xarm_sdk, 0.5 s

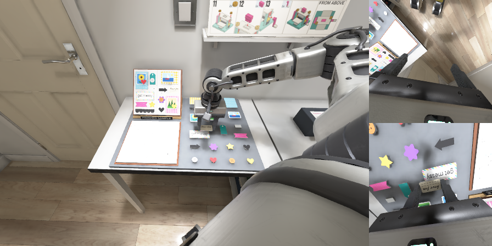R 379 -348 853, 0 -1 -100, 60 80 -1, 49. L 388 110 1228, 0 0 -100, 0 100 0, 110. Base. Head -35 46. Camera 106 -46 1287, 57 -40 -72, -57 -82 0
right.set_servo_cartesian([379.1, -348.4, 852.8, -179.7, 0.2, 143.2])
right.set_gripper_position(380)
left.set_servo_cartesian([388.3, 110.3, 1228.4, 180.0, 0.1, -179.9])
left.set_gripper_position(850)
base.move(0.0, 0.0, 0.0)
head.move(-34.9, 46.1)

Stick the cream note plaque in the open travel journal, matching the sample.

right.set_servo_cartesian([426.6, -232.9, 849.1, -180.0, 0.2, 143.2])
right.set_gripper_position(346)
left.set_servo_cartesian([388.4, 110.4, 1228.3, 180.0, 0.1, -179.9])
base.move(-0.1, 0.1, 0.0)
